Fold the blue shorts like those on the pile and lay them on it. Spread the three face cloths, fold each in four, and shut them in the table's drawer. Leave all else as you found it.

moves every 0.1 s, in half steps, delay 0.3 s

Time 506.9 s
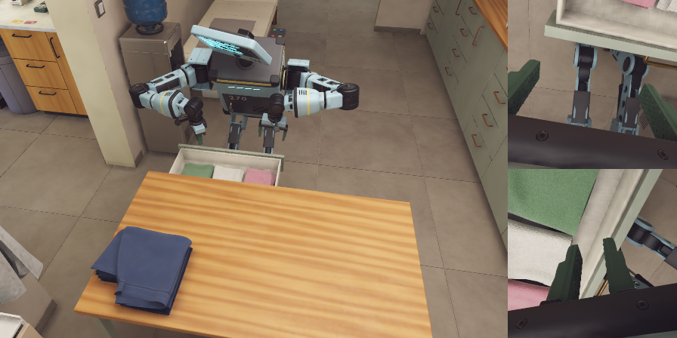C544 R435793601501600508457493590024e365746630 L523786602492598515402490516105e603723592

hold
hold
hold
R512500506500504500500 L511500497
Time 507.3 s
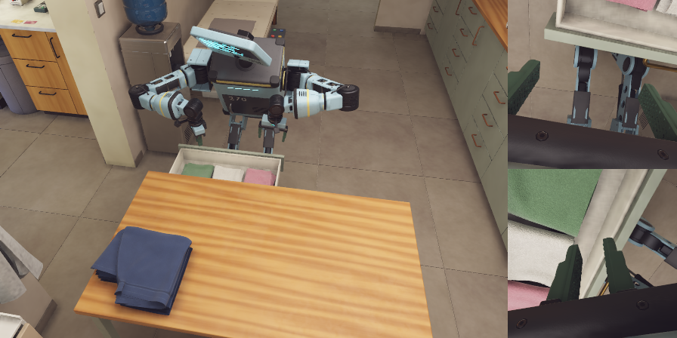C544 R434793600501600509457492590024e365746630 L523786601492598516402490515105e603723593

R530500516499510502500 L525500495498500499503
R546504524500514504500 L540502492499500497500
R556508531499518506500 L552502486499500497500
R559510533500520504500 L557502485499500497500
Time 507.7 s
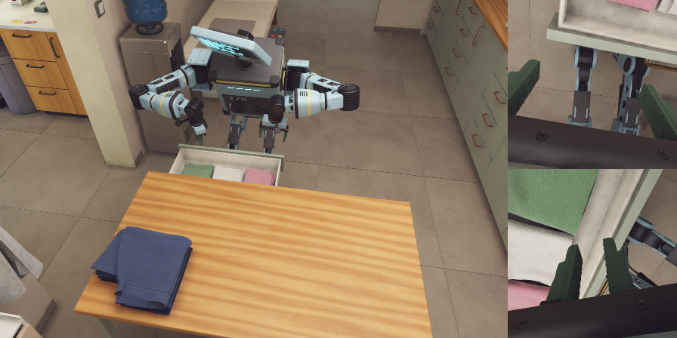C544 R436793601501600509460492591024e366746629 L524786600492598516402490515105e604723593

R558510532500522504500 L558504487497502496500
R554514530498522504500 L557504486497502496500e540506541
R554516530498520504500 L558502487497500496500
R550518530497520505500 L558502487497500496500
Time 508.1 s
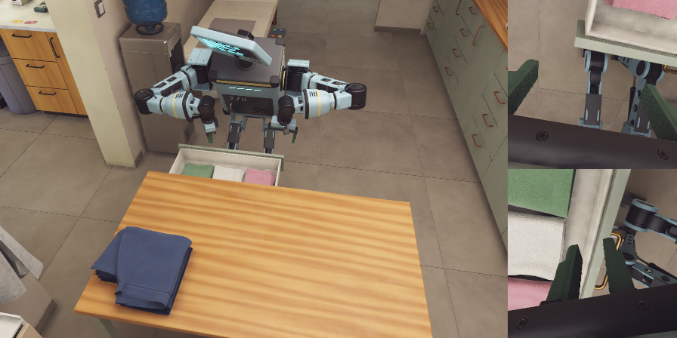C544 R447795607499600508471492595024e373747621 L534787598494599515402491515108e613726600

R548520529497520505500 L559504486498500495500
R547528527494518503500 L560504484498500495500
R545536526491516504500e554514469 L560502484496500495500
R542544524490516506500 L562502485496500495500
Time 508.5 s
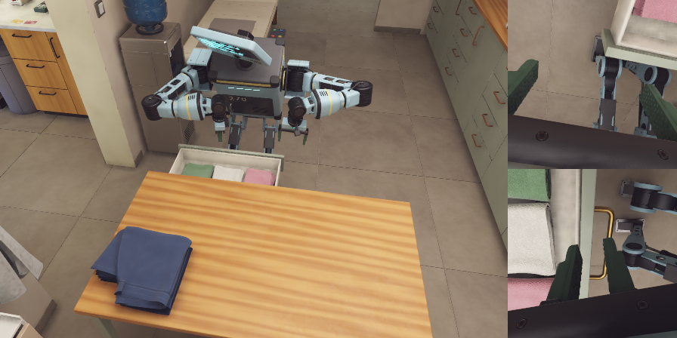C544 R460799614496600507489493599024e384749612 L548787595497599513402494516108e622729610

R538546522491516504500 L561504486496500495500
R531540518492514503500 L549504487497500496500
R520530513495510502500 L534502491499500497500
R510516507497504501500 L518500496
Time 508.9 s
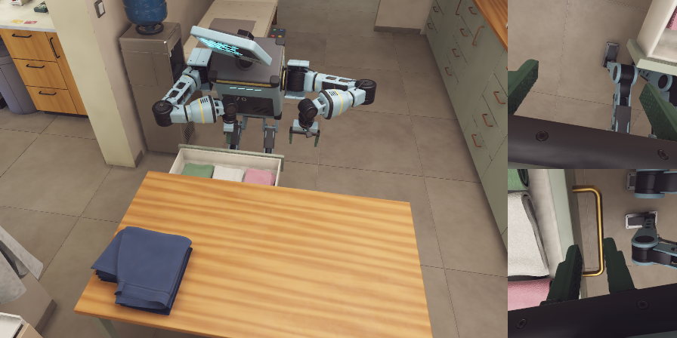C544 R468806619493600502500498600024e396753605 L560788592499599510401498517108e629733620

hold
R500500500500500500500 L500500500498500499500
hold
hold
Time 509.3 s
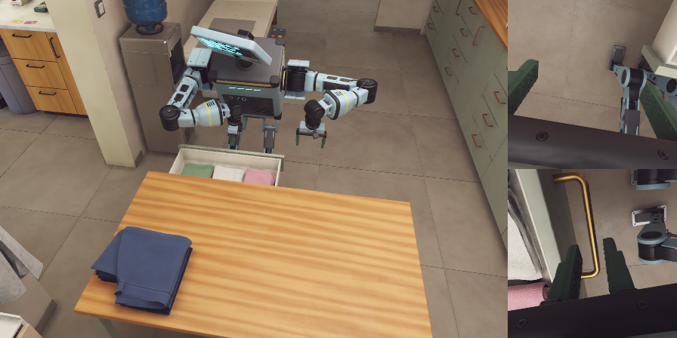C544 R473812622491600498507503600024e404758603 L568789590501600509401500517108e633735626

R501506503496500500500
R500512504488502501500
R500518504481504502500
R500524504474504502500e531494489
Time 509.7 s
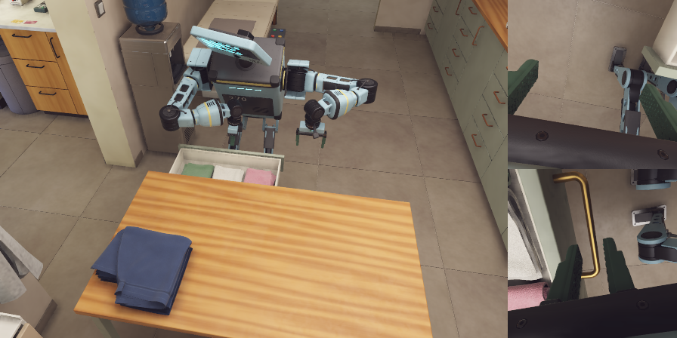C544 R473813622491600498508503600024e404758603 L568789590502600508401500517108e633735626

R500526504474504502500e537482485
R499524502474504502500e538490488
R498524499474504502500e540492487
R496526498472504501500e546488485
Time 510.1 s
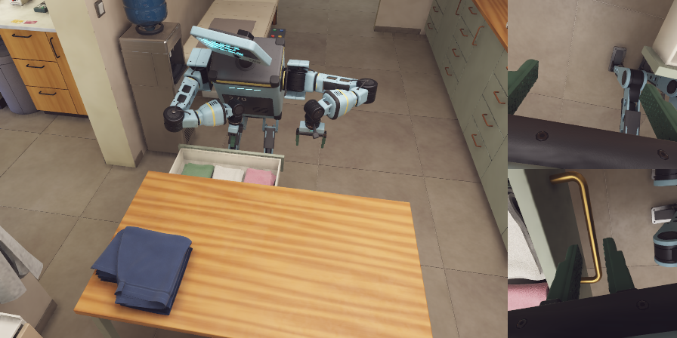C544 R473817624489598482510519598024e408759602 L568789590502600508401500517108e633735626

R494526495473502500500e540496492
R493524492474500498500e537498494
R490524488474500498500e537494494
R487524486474500498500e530502498
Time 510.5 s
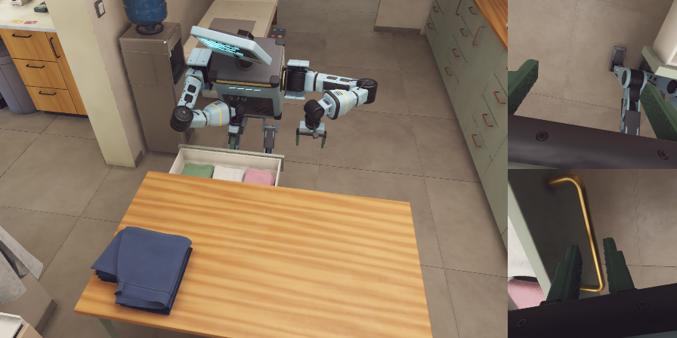C544 R473823623488592463512538592024e417756599 L568789590502600508401500517108e633735626

R486520488479498498500e518508500
R490514493486498497500
R496506495
R499502497498500499500
